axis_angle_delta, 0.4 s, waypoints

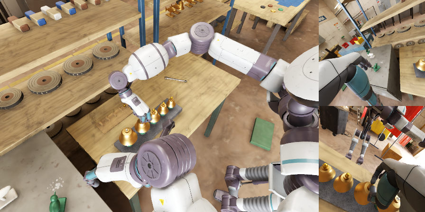R 713 9 160, -1 -1 -100, -92 39 0, 0, tips 24 43 134, 28 70 136, 9 56 78. L 593 399 437, 0 -1 -100, -97 -24 0, 119, tips 21 14 152, 30 -130 154, 6 -130 154. Base. Camera 445 544 992, 20 -61 -77, -94 -34 3

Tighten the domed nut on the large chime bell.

right position: 0.0 0.0 0.0; rotation: 0.05 -0.05 -1.00 8.0; thumb: 0.6 2.1 -1.2; index: 0.3 -1.9 -1.3; middle: 0.0 0.0 0.0
left position: -0.1 -0.1 -0.1
base: 0.0 0.0 0.0
